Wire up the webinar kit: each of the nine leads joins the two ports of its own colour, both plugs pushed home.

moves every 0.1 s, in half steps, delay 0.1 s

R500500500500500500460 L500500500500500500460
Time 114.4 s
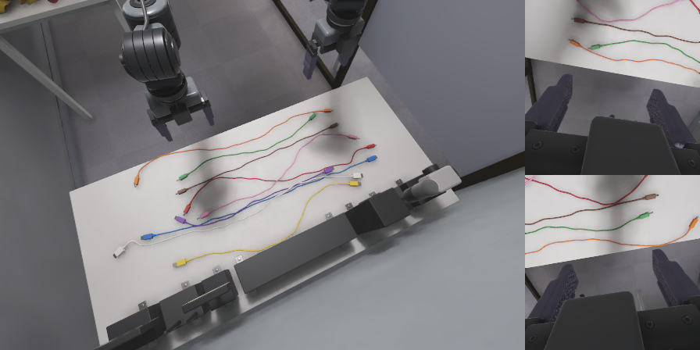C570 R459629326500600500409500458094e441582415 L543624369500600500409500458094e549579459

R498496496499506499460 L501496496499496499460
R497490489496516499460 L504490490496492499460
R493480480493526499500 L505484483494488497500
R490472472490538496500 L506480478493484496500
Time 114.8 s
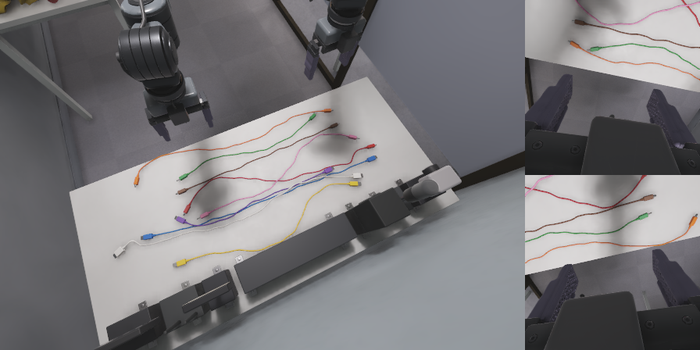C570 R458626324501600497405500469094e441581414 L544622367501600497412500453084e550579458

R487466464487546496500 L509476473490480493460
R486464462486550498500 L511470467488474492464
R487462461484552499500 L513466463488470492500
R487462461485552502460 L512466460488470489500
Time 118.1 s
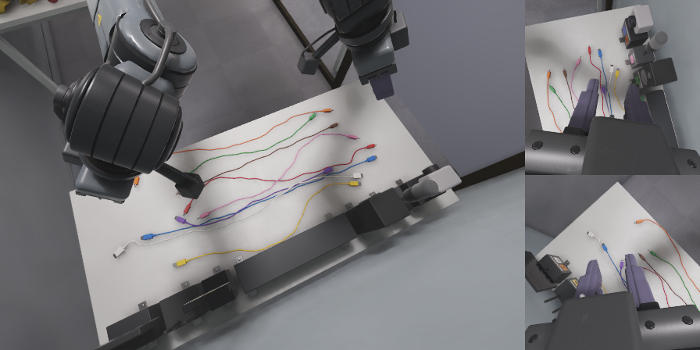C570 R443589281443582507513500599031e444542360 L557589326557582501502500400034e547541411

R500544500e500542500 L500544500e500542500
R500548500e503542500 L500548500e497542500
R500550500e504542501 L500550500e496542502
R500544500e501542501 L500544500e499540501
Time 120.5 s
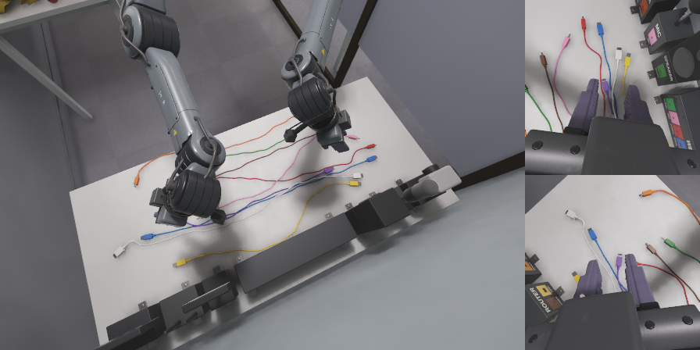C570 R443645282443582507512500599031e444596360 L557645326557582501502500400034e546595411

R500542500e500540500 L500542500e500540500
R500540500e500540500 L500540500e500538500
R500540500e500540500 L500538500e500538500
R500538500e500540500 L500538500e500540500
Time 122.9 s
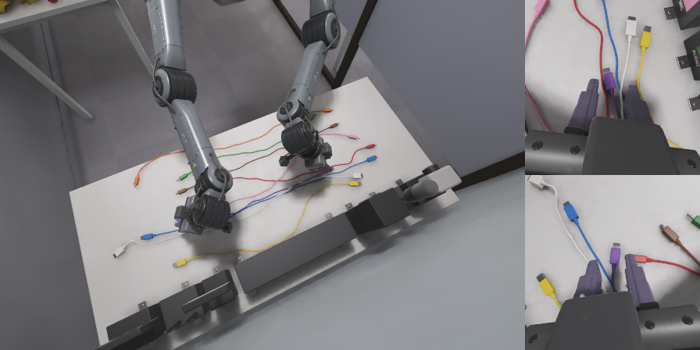C570 R442683282443582509516500599031e445634360 L558683326557582501502500400034e547634411

R478546504499520499500 L526546502
R483554504500516500500 L521554503
R492548503500508500500 L511548502
R497534500 L503534500
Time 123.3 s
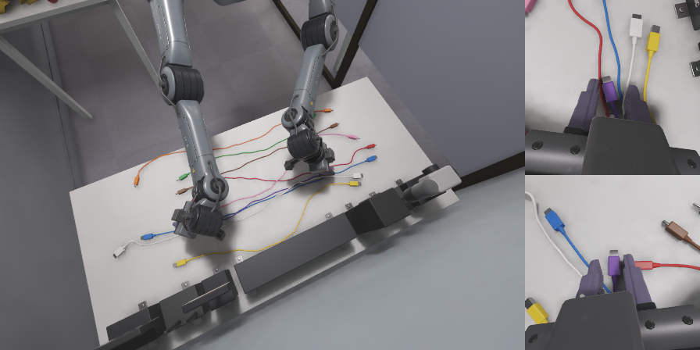C570 R438694283445582516528500596027e451630359 L563694326557582502502500400034e546635412

R499518499 L499516499e499502501
R497512500500500500500
hold
R493510505500500500472 L496504504500500500466
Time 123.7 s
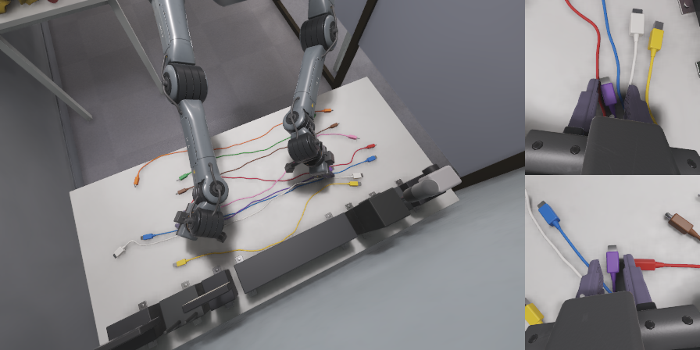C570 R439695282446582516528500596027e453628359 L563695326557582501502500400034e545636412

R496504502
L500502500
hold
hold
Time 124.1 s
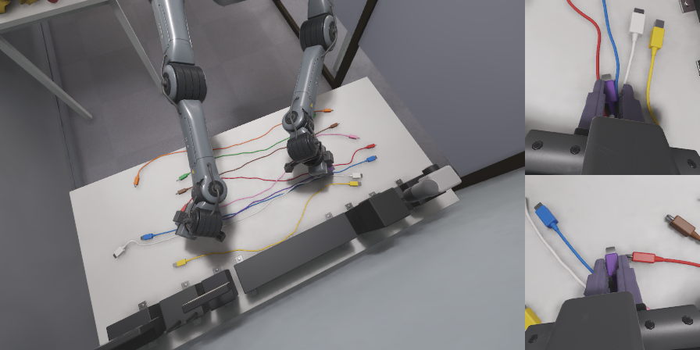C570 R438696282446582516528500596014e452628359 L562695326558582501502500400015e545636412

hold
hold
hold
R503478500 L499492501
R508454500499498501500 L497482503
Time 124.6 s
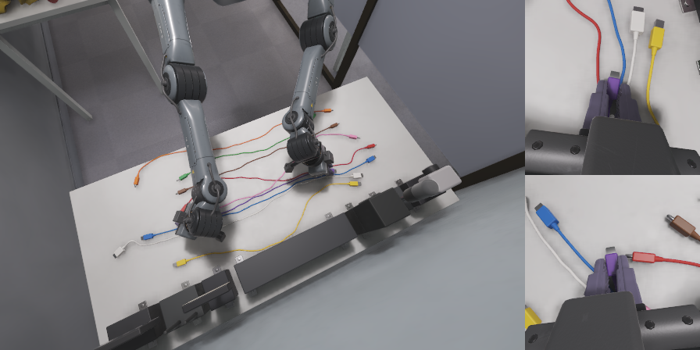C570 R438694282446582516528500596014e452629359 L562695326557582501502500400014e546636412

R525436499499486501500 L496468499
R547434502501474501500 L496460499500502500500
R565456508501460501500 L497456494500510500500
R577480514503450500500 L501460490501520499500
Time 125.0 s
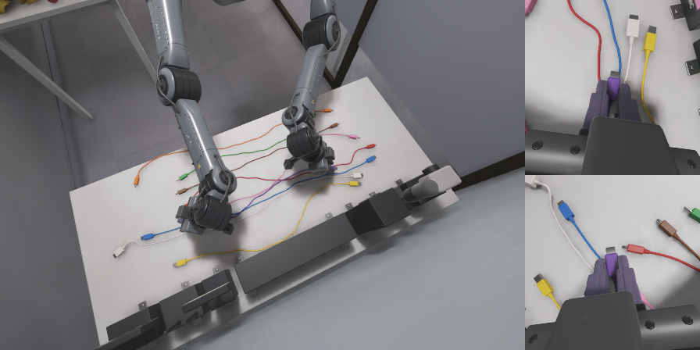C570 R446682282443582507513501599014e447633360 L561688326557582500500500400014e548636412

R579494515503446500500 L504470490501526499500
R580498511500446500500 L504478487500530500500
R578498509500446500500 L505484483500532500500
R580496511500444500500 L508488483500532500500
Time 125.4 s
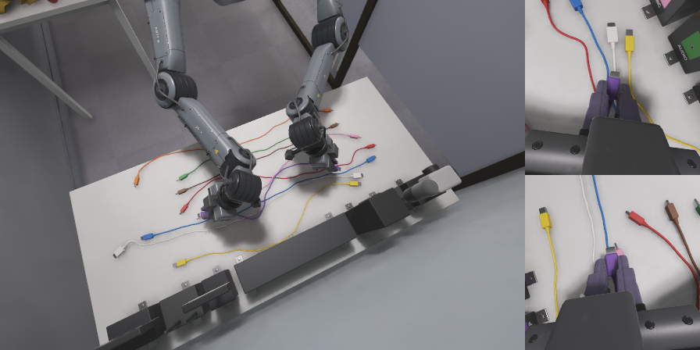C570 R464680285445582484472500596014e442640363 L562681323556582488479500402014e555639414

R578496509500446500500 L506490484500532500500
R578498509500446500500 L506492484500530500500
R580498511500446500500 L506494484500530500500
R578496509500446500500 L506494484499532501500
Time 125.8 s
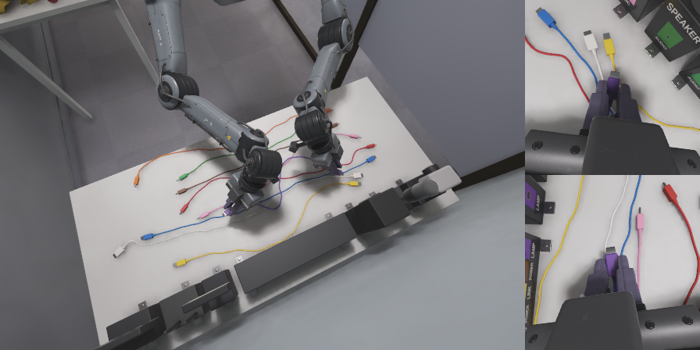C570 R481679287456582463434500576014e442646367 L563679319552582475457500410014e561643417

R578496509501446499500 L506496484499532501500
R578498512501444499500 L509494484500532500500
R577496511500444500500 L508496486500532500500
R578496509500446500500 L506494484500532500500
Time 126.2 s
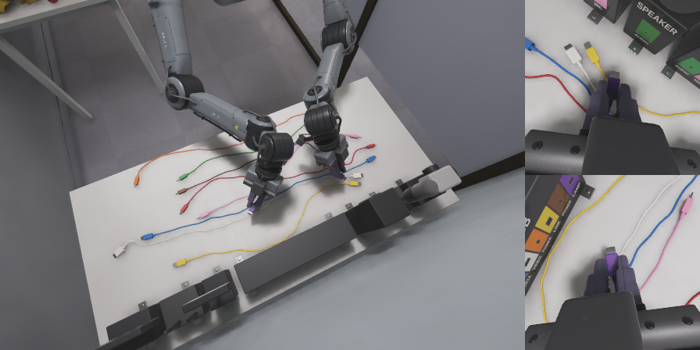C570 R501679290479582447407499537014e445653373 L565678315543582462433500426014e565648422

R578496509499446499500 L506496484500530500500
R578496509499446499500 L508494483500530500500
R578496509500446500500 L507496487500528500500
R577498511500446500500 L505496488499526501500
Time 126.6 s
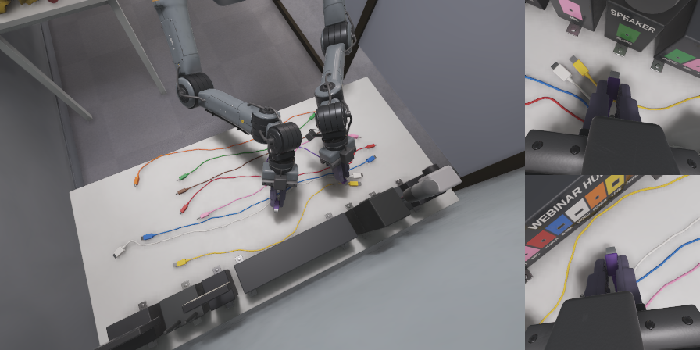C570 R517678292499582443400500501014e450658378 L566677312534582454419500441014e565650424

R571498511500450500500 L505496488499522501500
R563498509500456500500 L502498491500516500500
R547498505500468500500 L501498493500512500500
R531498504501478499500 L501498496500508500500
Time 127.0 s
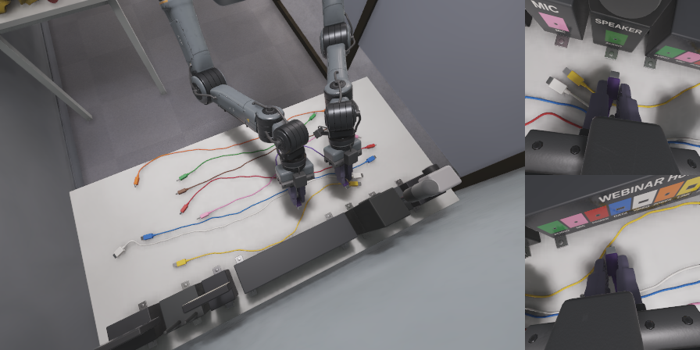C570 R533677294520582447407499463014e462660385 L567676310526582449411500455014e565652426

R516498501501488499500 L500498497500504500500
R504500501
hold
L500500500
hold
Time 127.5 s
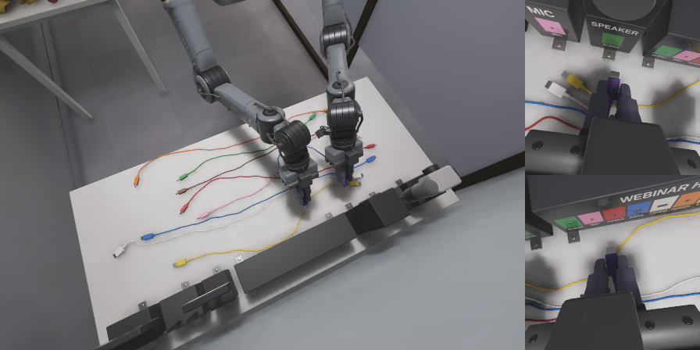C570 R535677294524582449409500458014e464660386 L567676310525582448410500456014e564652425

B500495500
B500485500
B500475500
B500466500
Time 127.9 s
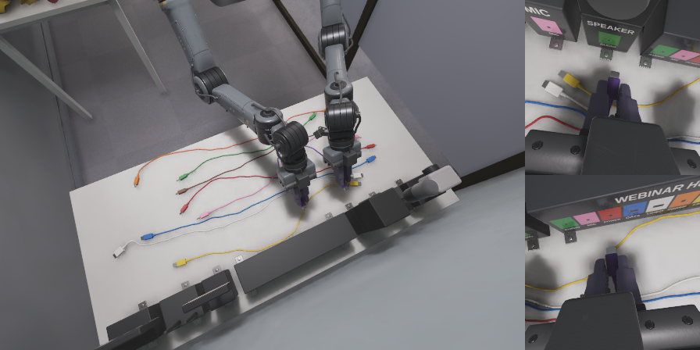C570 R530677292524582449409500458014e458660384 L563676308525582448410500456014e559652423

B500457501
B500449501
B500443501
B499439501
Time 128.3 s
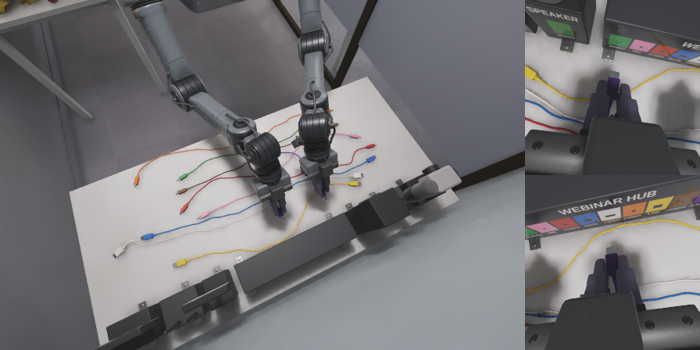C570 R510677283524582449409500458014e439660374 L543676298525582449410500456014e539652414

B499436501
B500434501
B500434501
B500436501
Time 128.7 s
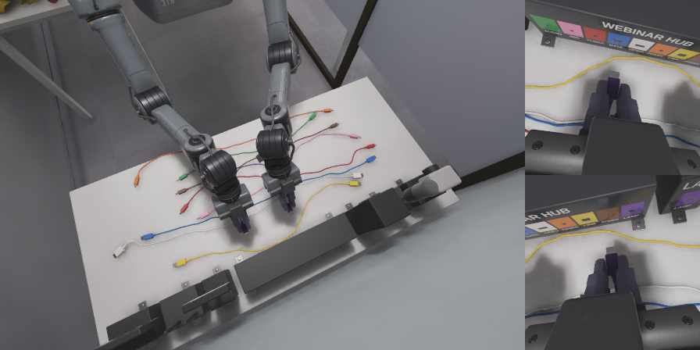C570 R484677271524582449409500458014e412660362 L516676286525582449410500456014e513652402

B500439500
B500444500
B500450501
B500457501
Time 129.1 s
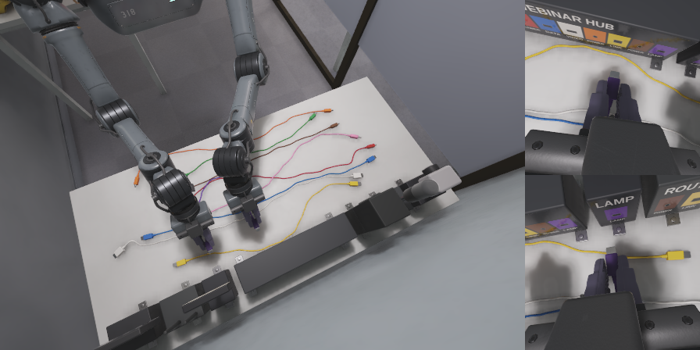C570 R461677260524582449410500457014e389660351 L493676275525582449410500456014e490652391

B500466501
B500475500
B500485500
hold
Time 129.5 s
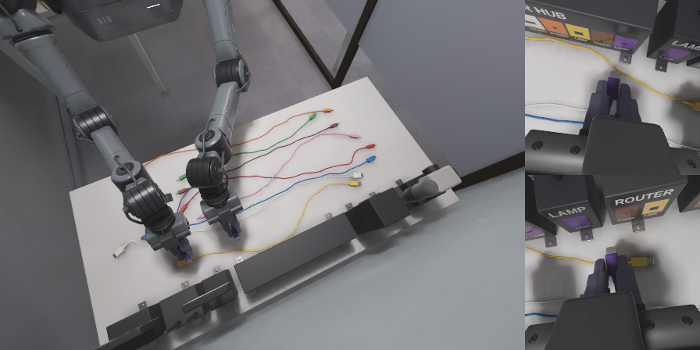C570 R450677255524582449410500457014e380660347 L483676271525582449410500456014e480652387

hold
hold
hold
hold
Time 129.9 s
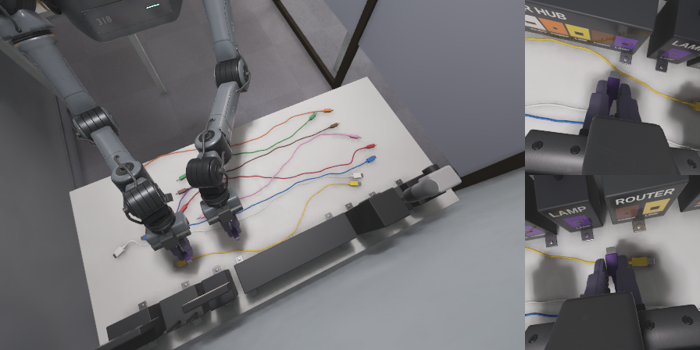C570 R451677255524582449410500457014e379660346 L484676271525582449410500456014e479652387

hold
hold
R501500499 L501502499
R500502494 L504512487
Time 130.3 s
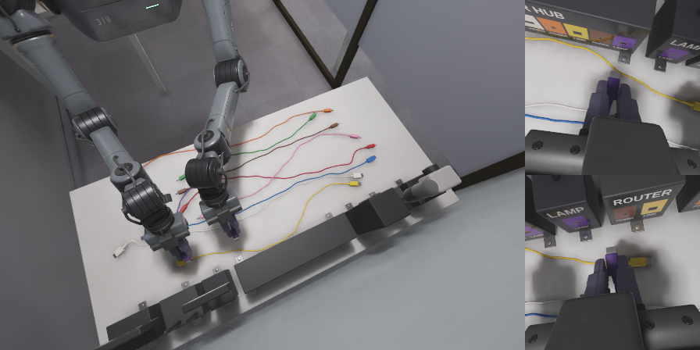C570 R451677255524582449410500457014e379660346 L483676271525582449410500456014e479652386

R501502487 L506526473
R501504482500502500500 L511536461500502500500
R501504482 L514540456
R501504484 L512528460
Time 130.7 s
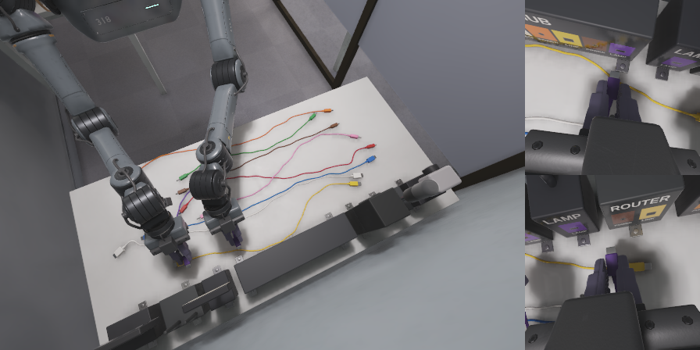C570 R451678251524583449409500458014e380658345 L486684263525582449410500456014e477646381

R501504490 L510514471
R501502496499500499500 L505506486
hold
R499500501
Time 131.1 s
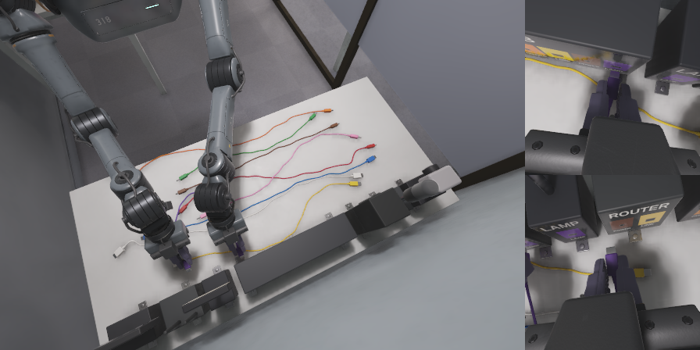C570 R451678250524582448409500458014e380658344 L487686259525582449410500456014e476642378

hold
hold
L503498494
L505498491499500499500
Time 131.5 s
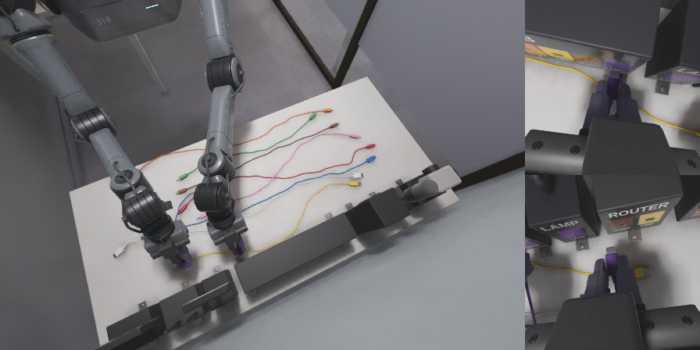C570 R451678250524582448409500458014e380658344 L487686259525582449410500456014e476642378

L504498490
L504500490
L505498488
L508496488497500500500
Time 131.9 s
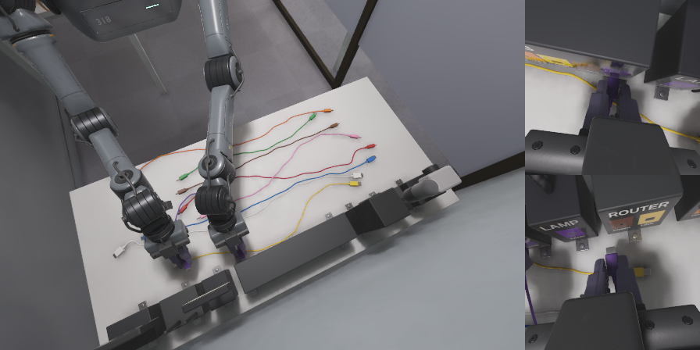C570 R451679250524582448409500458014e380658344 L488686257525582448410500456014e475638375

L511496485496500499500
L512494481494500497500
L515492478
L515490481494500497500
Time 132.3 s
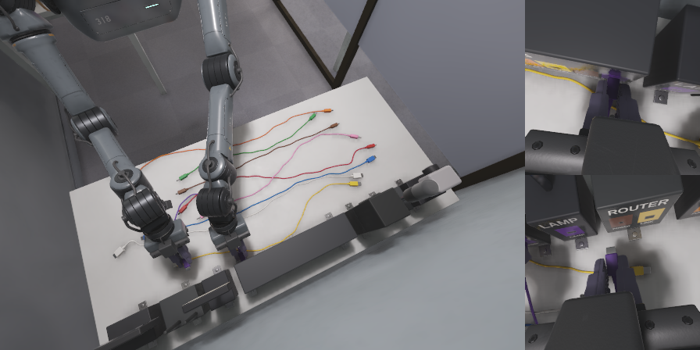C570 R450679251524582448409500458014e380658344 L488686255525581447410500457015e475636374

L517488478
L517488475493498496500
L517488475
L516488479
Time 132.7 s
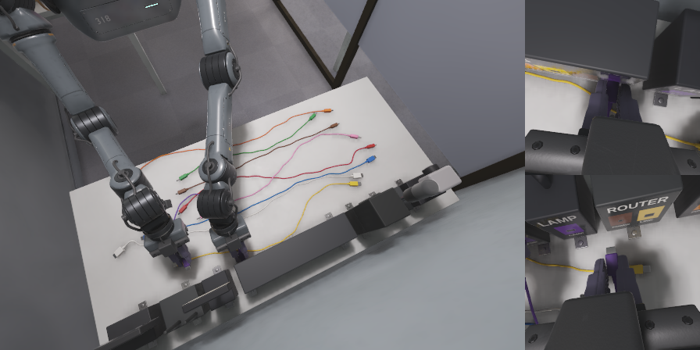C570 R450679251524582448409500458014e380658344 L489685254525581447410500457015e474633373

L515490484491498498500
hold
hold
L511492488499498499500
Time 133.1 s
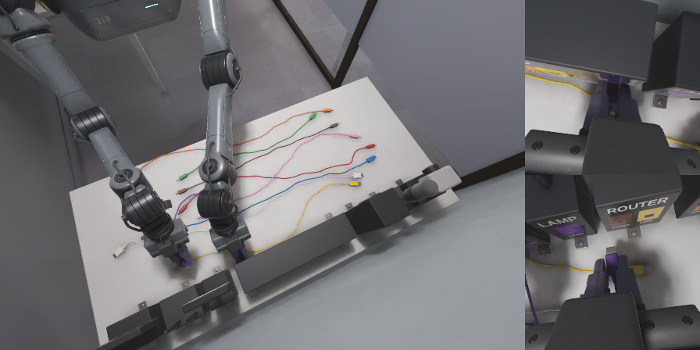C570 R450679251524582448409500458014e380658344 L489685254525580446410500457014e475634373

L505496494500500500500
R504496493 L501498499501500501500
L500500503501498501500
L500502503501498501500
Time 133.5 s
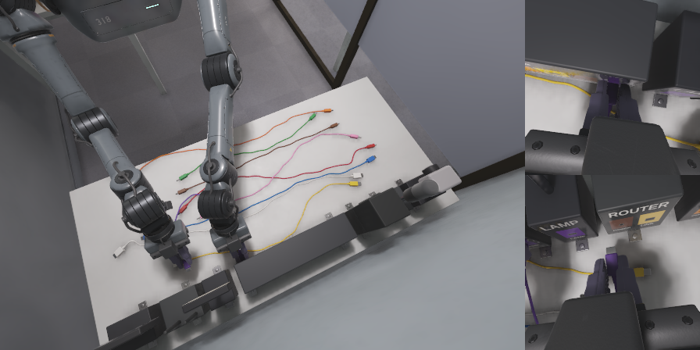C570 R451678250524582448409500458014e380658344 L489685254525581447409500458014e475635373

hold
hold
L500502503503500500510
L500502503503500500508
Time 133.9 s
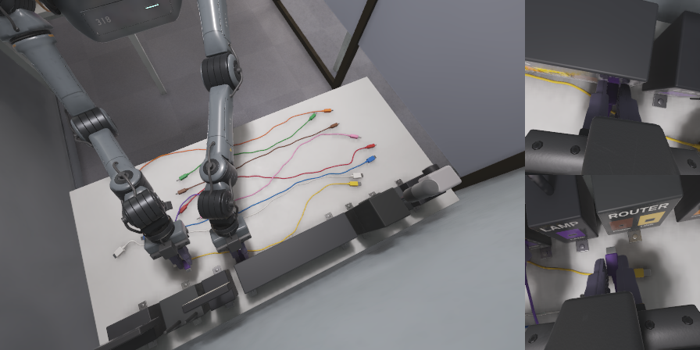C570 R451678250524582448409500458014e380658344 L489685254525581447409500458014e475635373

hold
L499500501
L496490504
L492478512
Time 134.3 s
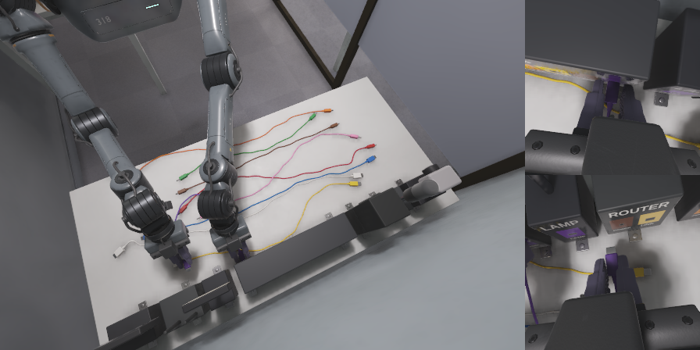C570 R451678250524582448409500458014e380658344 L489685254525582448410500457022e474634373

R509500505 L500468527
R525500512 L516462545
R545502519 L534468555
R562504527 L549480553
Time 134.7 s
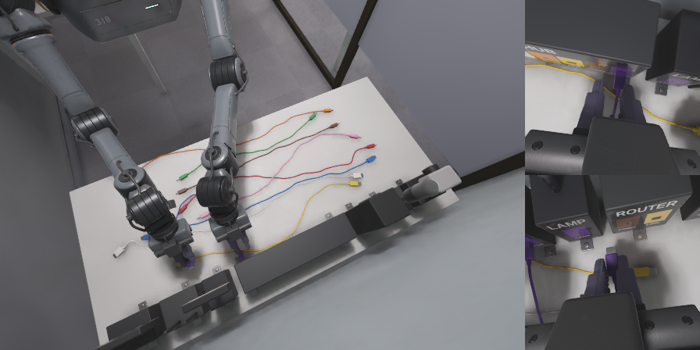C570 R456679252524582448409500458014e382657344 L492677263525582448410500457022e480646382

R560520517501502501500 L550488543
R543538491 L537492531
R526540475 L521496516
R513524474
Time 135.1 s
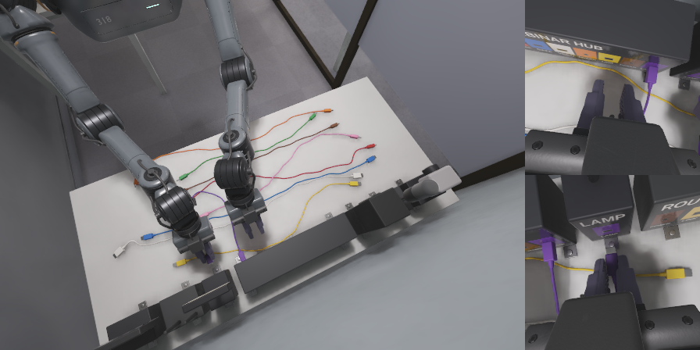C570 R466684253523583449409500459014e387653343 L500675270525582448410500457022e484651387

R508510483
R504504493 L500500500
hold
hold
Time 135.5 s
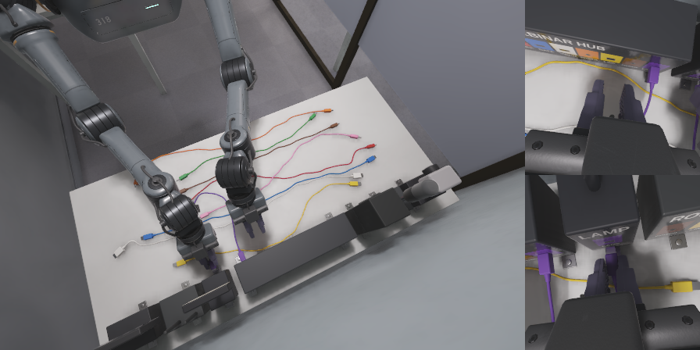C570 R467687249523583449409500459014e390649341 L500675271525582448410500457022e484652387

L500500500
R500498497500498500500
R502498491
R504498490501498499500
R504500490
